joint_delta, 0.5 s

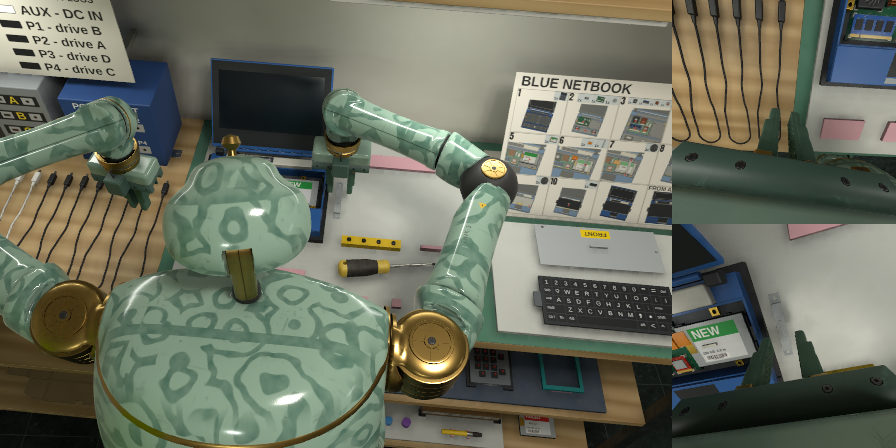R joints 110 24 -93 89 129 -108 99, 556 -94 900, 1 0 -100, 0 -100 0, 29. L joints 121 66 -89 129 143 -119 94, 419 273 969, 6 -1 -100, -17 -99 0, 12. Torso joints 207. Base. Camera -246 -124 1842, 60 3 -80, 8 -100 3

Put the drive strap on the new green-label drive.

R481505495522473519507481 B500500500
